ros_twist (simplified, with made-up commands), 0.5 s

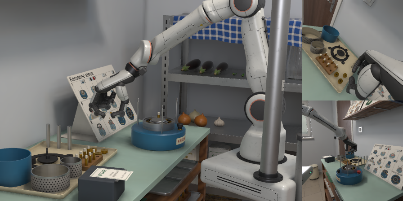R 579 249 145, 4 4 -100, 71 70 5, 6, tips 24 46 155, 25 86 157, 9 62 105, -14 57 93, -30 55 84. Base. Camera -789 1433 607, 68 -70 -21, -72 -70 2

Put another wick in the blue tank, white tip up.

twist: {linear: {x: -0.003, y: 0.170, z: -0.107}, angular: {x: 0.00, y: 0.01, z: 0.36}}
gripper: {position: 0.006}
thumb: {thumb_x: 0.000, thumb_y: 0.000, thumb_z: 0.000}
index: {index_x: 0.000, index_y: 0.000, index_z: 0.000}
middle: {middle_x: 0.000, middle_y: 0.000, middle_z: 0.000}
ring: {ring_x: 0.000, ring_y: 0.000, ring_z: 0.000}
little: {little_x: 0.000, little_y: 0.000, little_z: 0.000}
cmd_vel: {linear: {x: 0.000, y: 0.000}, angular: {z: 0.000}}
